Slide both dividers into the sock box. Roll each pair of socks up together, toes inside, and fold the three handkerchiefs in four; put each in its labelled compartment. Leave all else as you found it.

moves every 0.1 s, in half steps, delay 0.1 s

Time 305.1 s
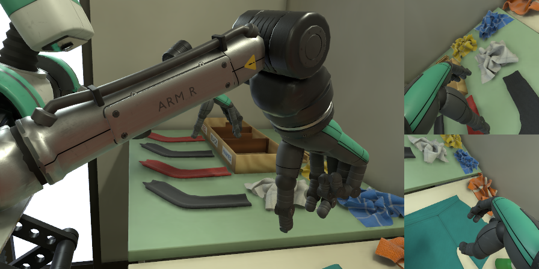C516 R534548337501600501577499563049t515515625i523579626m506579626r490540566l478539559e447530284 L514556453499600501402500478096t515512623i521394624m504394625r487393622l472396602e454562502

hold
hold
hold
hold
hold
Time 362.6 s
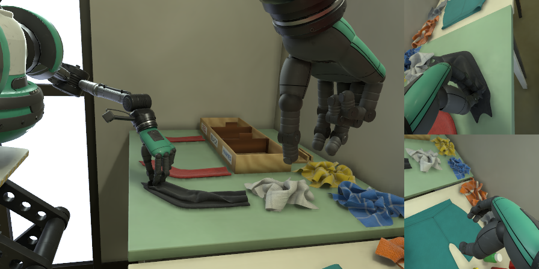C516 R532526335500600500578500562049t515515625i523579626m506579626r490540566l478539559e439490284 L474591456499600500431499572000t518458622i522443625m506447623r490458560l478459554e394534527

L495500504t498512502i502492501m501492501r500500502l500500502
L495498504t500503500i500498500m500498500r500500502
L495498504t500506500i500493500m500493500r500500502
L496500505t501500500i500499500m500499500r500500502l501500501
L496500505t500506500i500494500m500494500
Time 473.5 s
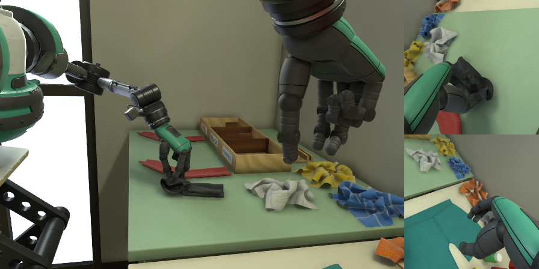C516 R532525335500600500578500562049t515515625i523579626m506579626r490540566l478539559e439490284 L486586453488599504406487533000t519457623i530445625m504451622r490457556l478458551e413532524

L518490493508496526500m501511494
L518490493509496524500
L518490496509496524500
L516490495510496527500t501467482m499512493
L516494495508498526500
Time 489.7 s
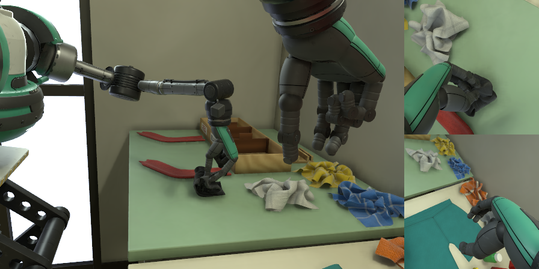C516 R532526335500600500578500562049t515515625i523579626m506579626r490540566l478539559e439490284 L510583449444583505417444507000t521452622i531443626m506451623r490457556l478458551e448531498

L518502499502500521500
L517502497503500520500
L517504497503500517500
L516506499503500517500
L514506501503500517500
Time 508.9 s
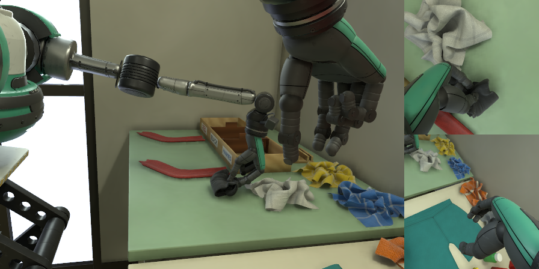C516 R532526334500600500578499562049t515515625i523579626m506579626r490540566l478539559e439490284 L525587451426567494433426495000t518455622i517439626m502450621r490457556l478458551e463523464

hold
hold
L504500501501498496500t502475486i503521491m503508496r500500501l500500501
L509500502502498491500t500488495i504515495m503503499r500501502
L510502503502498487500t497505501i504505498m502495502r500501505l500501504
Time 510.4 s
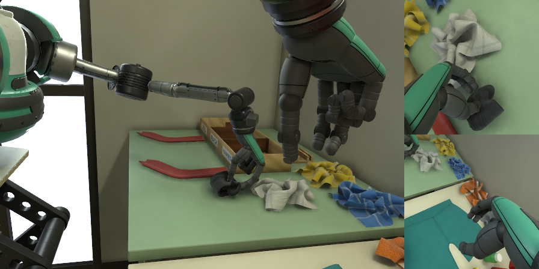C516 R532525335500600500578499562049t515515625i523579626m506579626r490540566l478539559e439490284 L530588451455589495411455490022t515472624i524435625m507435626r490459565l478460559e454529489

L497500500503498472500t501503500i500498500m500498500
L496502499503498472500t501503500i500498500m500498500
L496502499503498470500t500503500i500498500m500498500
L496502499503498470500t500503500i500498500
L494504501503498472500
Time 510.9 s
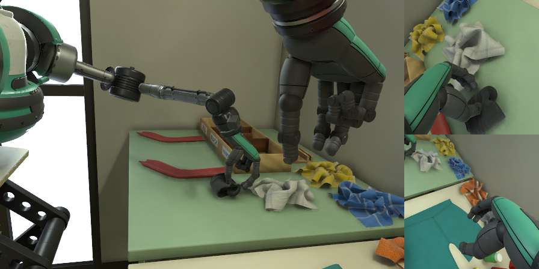C516 R532526335500600500578499562049t515515625i523579626m506579626r490540566l478539559e439490284 L530589452479598497403479487029t515476624i524432625m507431626r490460566l479461559e448532499

L496504499503498480500
L496504499502498487500
L497504500502498491500
L499502502500496493500t501501500
L499496502
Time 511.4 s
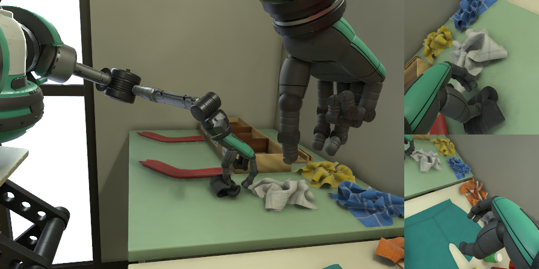C516 R532526335500600500578499562049t515515625i523579626m506579626r490540566l478539559e439490284 L530589452494600499401494485031t515476624i524431625m507431626r490460566l479461559e443534503

L499488502501498496500t501500501e500490507
L499482502501498496500
L500478500502498494500
L499476502501498496500
L498474499501498496500t500502500i500499500m500498500
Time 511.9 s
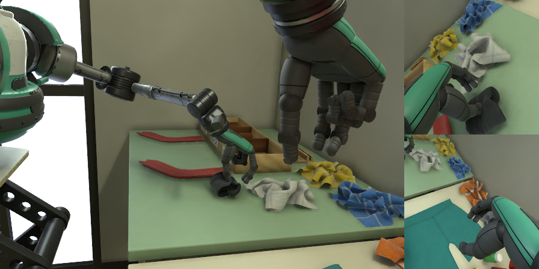C516 R532526335500600500578500562049t515515625i523579626m506579626r490540566l478539559e439490284 L530585452498600500401498483030t515476625i524431625m507431626r490460566l479461559e442533505

L500466500t500501500
L502456501501496498500i500498500
L503448502t500501499i500498500m500498499
L504452501500496500500
L503470500m500499500
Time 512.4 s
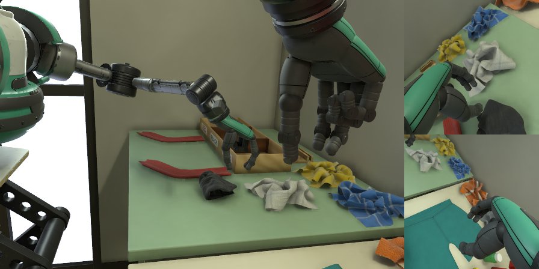C516 R532526335500600500578500562049t515515625i523579626m506579626r490540566l478539559e439490284 L530575452500600500402500481034t515478624i524428625m507429625r490460566l479461559e443530506

hold
hold
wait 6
L497498500t500501500i500499500m500499500
L488500499502492494500
L480502497504484488500t500502500i500498500m500498500
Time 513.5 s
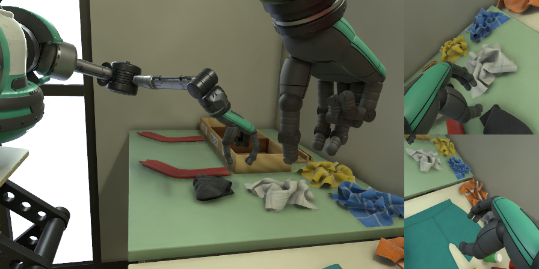C516 R532526335500600500578500562049t515515625i523579626m506579626r490540566l478539559e439490284 L530573452500600500402500480036t515479624i524428625m507428625r490460566l479461559e444529506

L473506493506480485500
L475504494507480483500t500502500i500498500m500498500
L473506493509480484500
L472504494508480486500t500502500i500498500m500498500e501506496
L473504493506480485500
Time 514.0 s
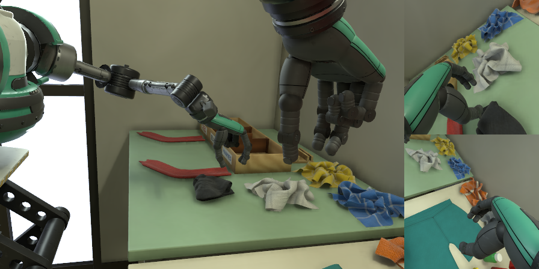C516 R532526335500600500578500562049t515515625i523579626m506579626r490540566l478539559e439490284 L525574451512599506407513465041t515481624i524425625m507425625r490460566l479461559e442532506

L474504495506480485500t500502500
L473506493508480486500i500499500
L473506493508480486500t500502501i500498500m500498500
L473506493508480486500
L476506495506480485500t500501500i500499500
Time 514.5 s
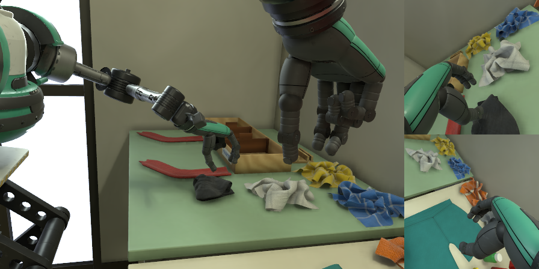C516 R532526335500600500578500562049t515515625i523579626m506579626r490540566l478539559e439490284 L519575450523596515417527451045t515483624i524423625m507423625r490460566l479461559e443535503

L484502495504486491500
L493502500502494497500
hold
hold
hold
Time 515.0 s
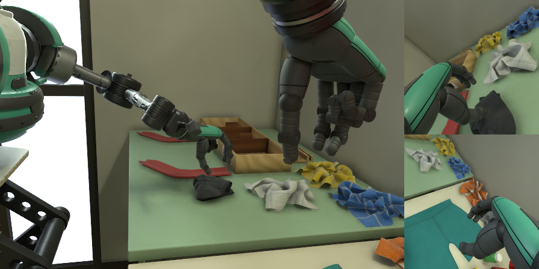C516 R532526335500600500578500562049t515515625i523579626m506579626r490540566l478539559e439490284 L515575449528594520424535444047t515484624i524422625m507422625r490460566l479461559e443537501

L503516500496500505500
L504532501493500510500
L505544504489500514500e494506501
L504542505490500513500
L502534504494500508500
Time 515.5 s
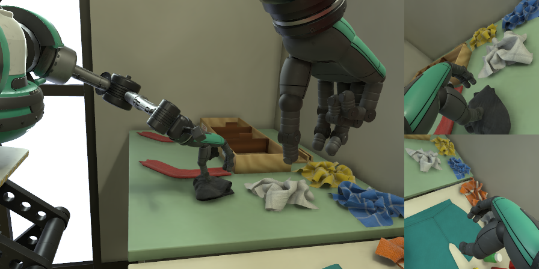C516 R532526335500600500578499562049t515515625i523579626m506579626r490540566l478539559e439490284 L516582449521597516422526443047t515484624i524422625m507422625r490460566l479461559e443538501

L500528500
L500524500
L500524500
L500516500
hold
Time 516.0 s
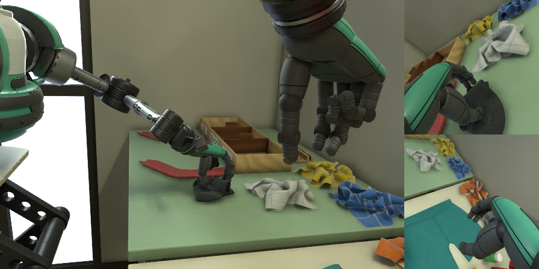C516 R532526335500600500578499562049t515515625i523579626m506579626r490540566l478539559e439490284 L516588450519597514422523442047t514484624i524422625m507422625r490460566l479461559e442540500

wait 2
L500502503t501501501m499501500
L500500503t501496500i500502500m499503499r500500499
L500498503t501499501m500503500r499500500
L500498500t501495500i500503500m500503500r500500499
Lt501488498i499506499m500506499r500499498l500500498
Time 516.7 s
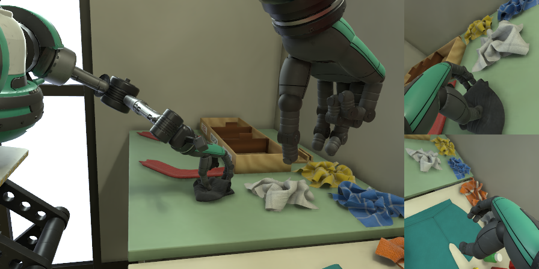C516 R532526335500600500578499562049t515515625i523579626m506579626r490540566l478539559e439490284 L516588450519597514422523442042t515481624i524424625m506424625r490460566l479461559e442540500

L502500501t500499500i500501500m500501500r500500501l500500501
Lt500495499i500504499m500504499r500500499l500500499
Lt501493499i500505500m500505499r500500497l501500497
Lt501491498r500500497l501500497
Lt501490498i499506499m500505499r500500497l501499497
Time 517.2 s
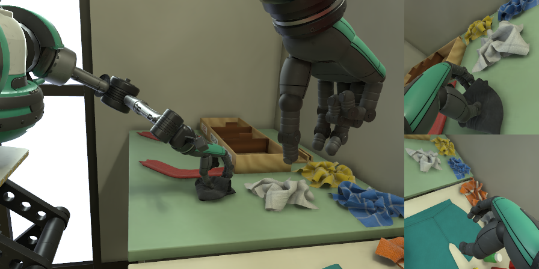C516 R532526335500600500578500562049t515515625i523579626m506579626r490540566l478539559e439490284 L516588450519597514422523442028t515473623i524430625m506430624r490460564l479461558e442540500

Li499505499m500504499r500500497l501499498
L502500501l500500498
Lt500497500i500503500m500503500r500500497l500500498
Lt500496499i500503500m500504500l500500498
L500502500t500494499i500504500m500504500r500499498l500499498
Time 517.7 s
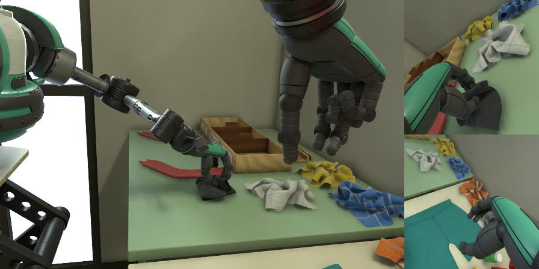C516 R532526335500600500578500562049t515515625i523579626m506579626r490540566l478539559e439490284 L517588450519597514422524442012t516463621i523437624m506436623r490460560l479460554e442540500

Lt500492498i500505499m500506499r500499498
Lt500495499m500504499l500499499
Lt500500501i500502500m500502500r500499499l500499499
L502500501
Lr499499499l500499499
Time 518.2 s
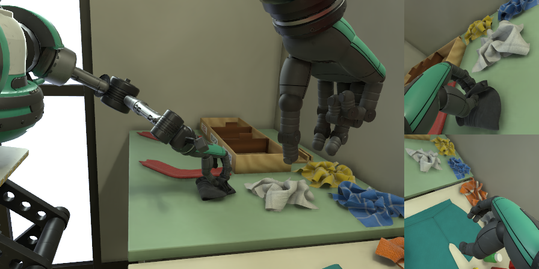C516 R532526335500600500578500562049t515515625i523579626m506579626r490540566l478539559e439490284 L517588450519597514422524442003t516459622i523440624m506441623r490459557l478459551e442541500

Lt500494498i500504499m500504499r499498499
hold
Lt501488496i499507498m499507498r500499500
Lt501486494i499508497m499508497
Lt502477488i498513495m499512494
Lt502477488m500512494
Lt503474486i497515494m500513493
Lt503473485i497516493m499514493
hold
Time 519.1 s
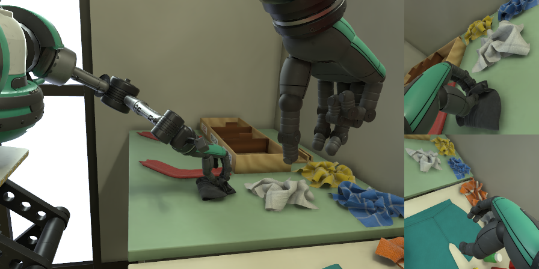C516 R532526335500600500578500562049t515515625i523579626m506579626r490540566l478539559e439490284 L517588450519597514422524442000t517457622i523442624m507444623r490457556l478458551e442541500

Lt503473485i498517493
hold
Lt503473485
Lt502472485
Lm502511494
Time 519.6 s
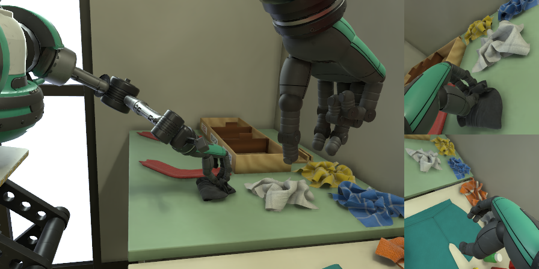C516 R532526335500600500578500562049t515515625i523579626m506579626r490540566l478539559e439490284 L517588450519597514422524442000t518457621i526442624m503448622r490457556l478458551e442541500

Li495517493m502511494
L500498500499500502500t502472485m501512494
L498492499498502503500i494518493
L496486495495504506500t500471484m497513493
L495482494494504508500i495519492
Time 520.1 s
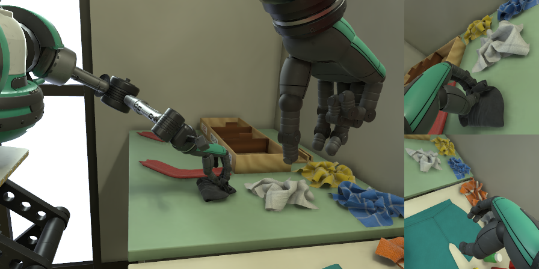C516 R532526335500600500578500562049t515515625i523579626m506579626r490540566l478539559e439490284 L517588450518598513421522443000t520457622i524442625m508447623r490457556l478458551e441540501

L495482494494504508500
L496482495495502506500i496520492
L495482494494502508500t499470484m496513493
L491484488494504508500e505488504
L486488485496508509500t499469483
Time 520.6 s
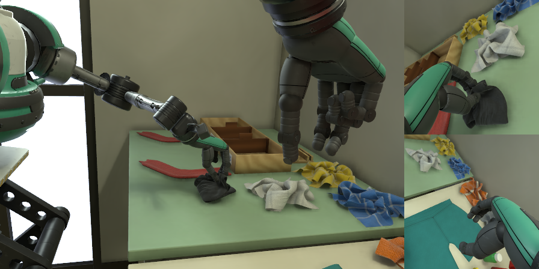C516 R532526335500600500578500562049t515515625i523579626m506579626r490540566l478539559e439490284 L515583448511599507418513444000t521457622i525443626m509448624r490457556l478458551e442539501

L483492483496508509500i494520491m496514492
L483492483496508509500
L485492484494508508500t500469483i497521491
L483492483494508508500
L482490484493506510500
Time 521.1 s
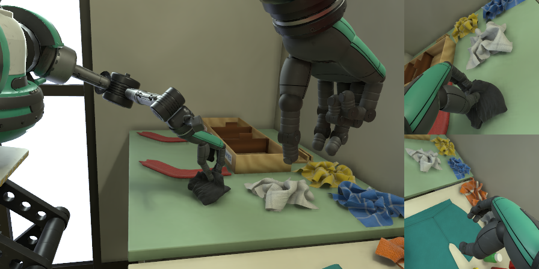C516 R532526335500600500578500562049t515515625i523579626m506579626r490540566l478539559e439490284 L511581443505600503414505450000t520456622i517442625m505449623r490457556l478458551e442537502

L483492485496506509500
L490494490
L496498495499502502500
hold
hold
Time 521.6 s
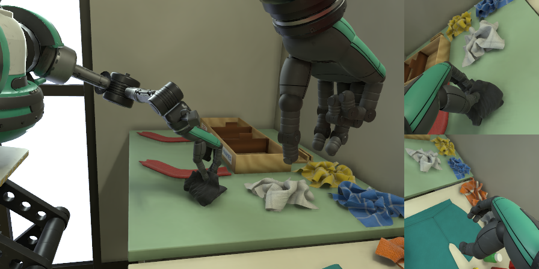C516 R532526335500600500578500562049t515515625i523579626m506579626r490540566l478539559e439490284 L508580441500600500412500453000t520456623i517442626m505449623r490457556l478458551e442537502

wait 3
L493484500502504497500
L487472500504508491500
L483464500507510488500
L483464500507510488500
L483464500507510488500
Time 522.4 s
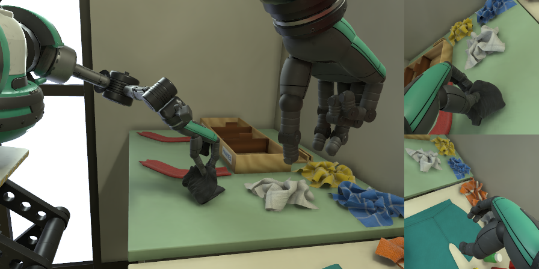C516 R532526335500600500578500562049t515515625i523579626m506579626r490540566l478539559e439490284 L507576441505600502410505457000t520456622i517442626m505449623r490457556l478458551e441536504

L484466501507510488500
L480472503504512488500
L475476507504516488500e479484529
L471482506503518490500e475484531
L472482504503518490500
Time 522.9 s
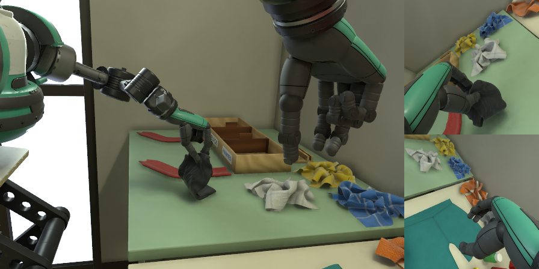C516 R532526335500600500578500562049t515515625i523579626m506579626r490540566l478539559e439490284 L502568441516599506407517467000t520456622i517441626m505449623r490457556l478458551e438533509

L474482505504516488500
L474480505504518488500
L472482507502518487500
L475482507501516488500
L484490505502510494500
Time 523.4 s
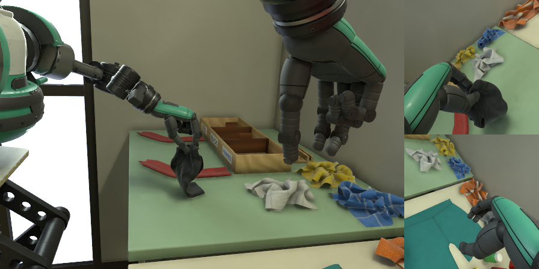C516 R532526335500600500578499562049t515515625i523579626m506579626r490540566l478539559e439490284 L496563443527596505406528482000t520456622i517441626m505450623r490457556l478458551e430530516

hold
L500500500
hold
hold
hold
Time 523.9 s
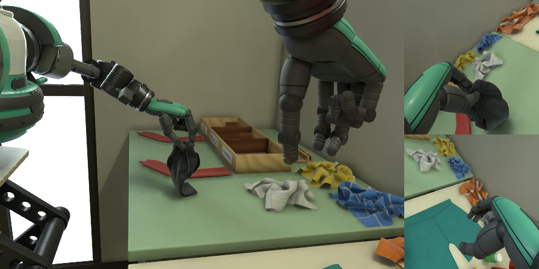C516 R532526335500600500578500562049t515515625i523579626m506579626r490540566l478539559e439490284 L494562443530595505406530486000t520456622i517441626m505450623r490457556l478458551e428529518

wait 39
L507480500500504503500
L514460501500510507500
L520446500498512509500
L518448499498512509500e509466504
L520448497498512509500
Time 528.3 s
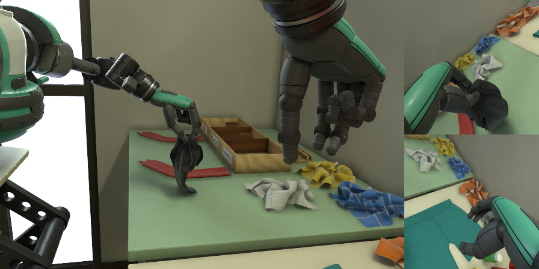C516 R532526335500600500578500562049t515515625i523579626m506579626r490540566l478539559e439490284 L496556443527596503404527491000t520456622i517441626m505450623r490457556l478458551e428526519

L521452498498512509500
L525466496500514507500
L532482494499514504500
L536494492499514504500
L536496492499514504500
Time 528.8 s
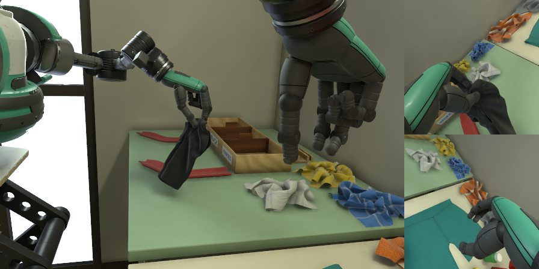C516 R532526335500600500578500562049t515515625i523579626m506579626r490540566l478539559e439490284 L502547442520598500402520502000t521456622i517441626m505450623r490457556l478458551e431520519

L536494492500516503500
L538494493500516503500
L536494492500514503500
L536496492500514503500
L536496492500514503500
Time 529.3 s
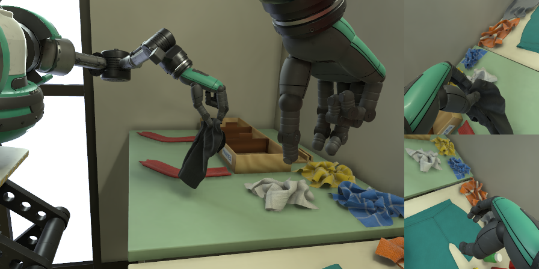C516 R532526335500600500578500562049t515515625i523579626m506579626r490540566l478539559e439490284 L511545440516599498402516514000t521455622i517441626m505450623r490457556l478458551e435520516

L536498492500516503500
L532504494500514503500
L528514493500512500500
L525520496500512500500
L521522495498512499500e504504495
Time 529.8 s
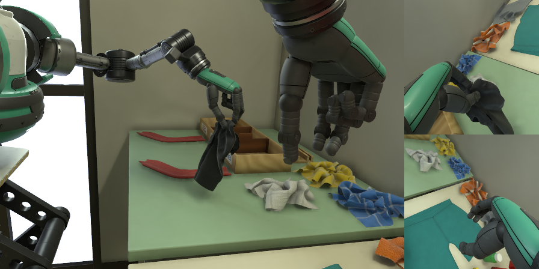C516 R532526335500600500578500562049t515515625i523579626m506579626r490540566l478539559e439490284 L520546438513599496405514526000t521455622i517441626m505450622r490457556l478458551e439520513

L510522497498508499500
L494524498
L486524499
L484524498
L486524499
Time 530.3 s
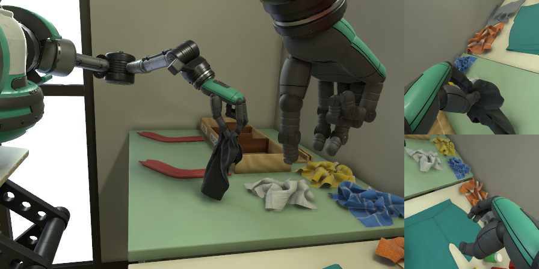C516 R532526335500600500578500562049t515515625i523579626m506579626r490540566l478539559e439490284 L521552437513599495406514532000t521455622i517441626m505451622r490457556l478458551e439522513

L486526499
L486526499
L486524499
L486524499
L488522499
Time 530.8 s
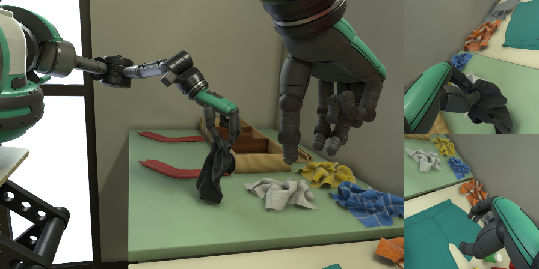C516 R532526335500600500578500562049t515515625i523579626m506579626r490540566l478539559e439490284 L518559437514599495406514532000t521455622i517441626m505451622r490457556l478458551e436525514

L491514498
hold
hold
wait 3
L500500500
L504492501502500504500
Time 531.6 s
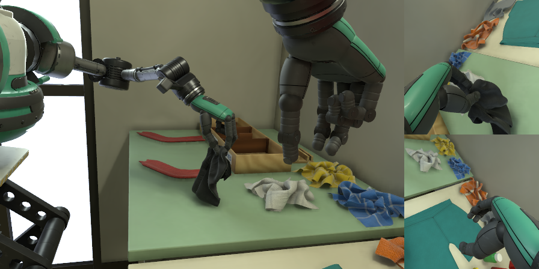C516 R532526335500600500578500562049t515515625i523579626m506579626r490540566l478539559e439490284 L516562437514599495406514532000t521455622i517441626m505451622r490457556l478458551e435526514

L513478500504500508500
L521466498504500511500
L524462498505500514500
L524462498505500514500
L524460498505500514500e532468477
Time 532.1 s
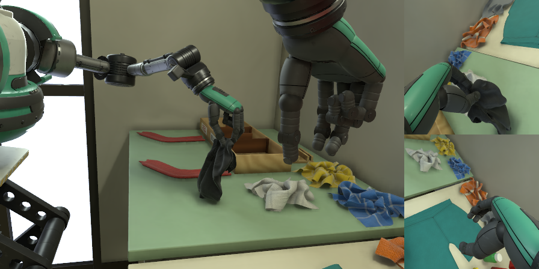C516 R532526335500600500578500562049t515515625i523579626m506579626r490540566l478539559e439490284 L520556437505600498405506532000t521455622i517441626m505451622r490457556l478458551e440523511

L524464498504500511500
L526470499504500511500
L526476499504500511500
L527478500504500508500
L527476500504500508500
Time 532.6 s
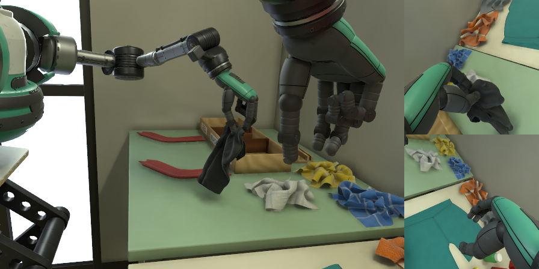C516 R532526335500600500578500562049t515515625i523579626m506579626r490540566l478539559e439490284 L526548437495600502405495532000t521455622i517441626m505451622r490457556l478458551e447517505

L527478500503500510500
L528476499504500508500
L527478497504500508500
L521480498502500507500
hold
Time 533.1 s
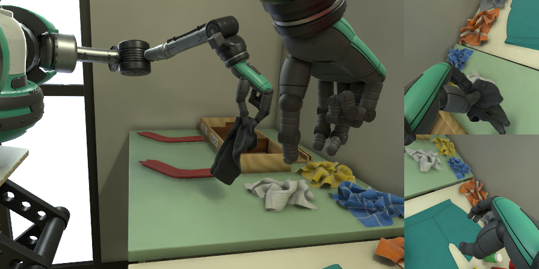C516 R532526335500600500578500562049t515515625i523579626m506579626r490540566l478539559e439490284 L532543436487599505406487532000t521455622i517441626m505451622r490457556l478458551e453513497

hold
hold
hold
hold
hold
